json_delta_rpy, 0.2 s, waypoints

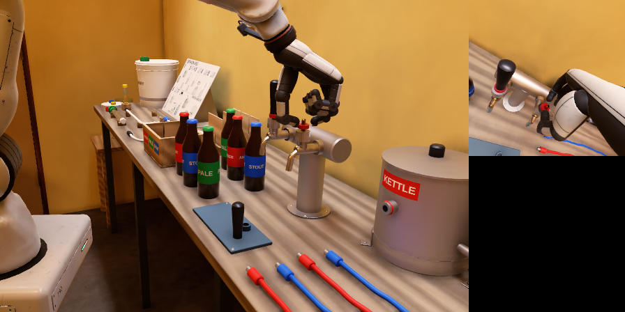R 665 176 241, -1 -1 -100, 97 25 -1, 14, tips 24 41 155, 25 91 156, 9 62 105, -14 57 94, -30 56 85. Base. Camera 449 -704 467, 7 95 -31, 100 -6 1

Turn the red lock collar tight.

{"arm": {"position": {"x": 1.5, "y": 2.1, "z": 0.0}, "rotation": {"roll": 0.7, "pitch": -0.7, "yaw": 24.0}, "thumb": {"thumb_x": 0.6, "thumb_y": 0.5, "thumb_z": 0.0}, "index": {"index_x": 0.0, "index_y": -0.2, "index_z": -0.1}, "middle": {"middle_x": 0.0, "middle_y": 0.1, "middle_z": 0.2}, "ring": {"ring_x": 0.0, "ring_y": 0.1, "ring_z": -0.7}, "little": {"little_x": 0.8, "little_y": -0.1, "little_z": 0.1}}, "base": {"forward": -0.6, "left": 0.0, "turn_left": 0.0}}
